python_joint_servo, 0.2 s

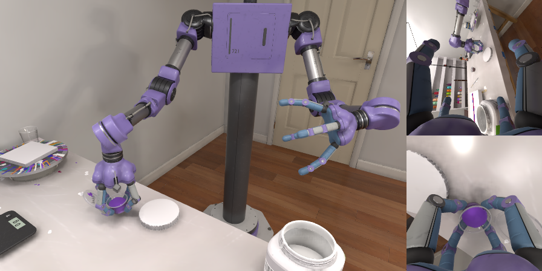R joints 42 19 49 48 -112 138, 691 -477 34, 0 -3 -100, -40 -92 3, 49, tips 0 -36 176, 35 -1 175, 0 33 174, -33 0 175. L joints 28 10 81 122 -116 28, 642 85 276, 5 -96 -28, -87 9 -48, 195, tips 0 110 179, 110 0 179, 0 -111 179, -110 0 179. Camera 1407 -180 637, -90 -2 -43, -2 100 1
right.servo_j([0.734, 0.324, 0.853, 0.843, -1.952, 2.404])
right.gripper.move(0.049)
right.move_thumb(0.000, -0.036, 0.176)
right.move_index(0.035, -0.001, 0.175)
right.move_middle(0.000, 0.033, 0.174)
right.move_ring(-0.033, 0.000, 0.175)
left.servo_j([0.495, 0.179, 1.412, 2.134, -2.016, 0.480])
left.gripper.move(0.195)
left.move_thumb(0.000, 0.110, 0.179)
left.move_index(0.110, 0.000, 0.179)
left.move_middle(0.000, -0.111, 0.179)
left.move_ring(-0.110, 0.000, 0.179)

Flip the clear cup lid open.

right.servo_j([0.727, 0.320, 0.837, 0.816, -1.908, 2.381])
right.gripper.move(0.034)
right.move_thumb(0.001, -0.019, 0.167)
right.move_index(0.005, -0.001, 0.159)
right.move_middle(0.007, 0.012, 0.164)
right.move_ring(-0.016, 0.000, 0.167)
left.servo_j([0.496, 0.179, 1.410, 2.135, -2.017, 0.480])
left.move_middle(0.000, -0.110, 0.179)
